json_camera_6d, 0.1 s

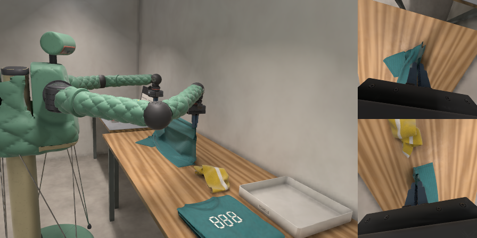R 92 38 1573, -5 97 23, -90 6 -43, 4. L -186 -106 2138, -4 97 23, 90 -6 43, 5. Base. Camera 644, 5 -97 -23
{"right": {"position": [0.092, 0.038, 1.573], "rotation": [0.428, 0.227, -0.875, -0.903, 0.058, -0.426], "gripper": 0.004}, "left": {"position": [-0.186, -0.106, 2.138], "rotation": [-0.429, -0.226, 0.875, 0.902, -0.059, 0.427], "gripper": 0.005}, "base": [0.000, 0.000, 0.000]}

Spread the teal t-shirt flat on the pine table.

{"right": {"position": [0.096, 0.039, 1.574], "rotation": [0.428, 0.224, -0.876, -0.903, 0.057, -0.427], "gripper": 0.002}, "left": {"position": [-0.183, -0.105, 2.140], "rotation": [-0.429, -0.229, 0.874, 0.902, -0.058, 0.428], "gripper": 0.006}, "base": [0.000, 0.000, 0.000]}
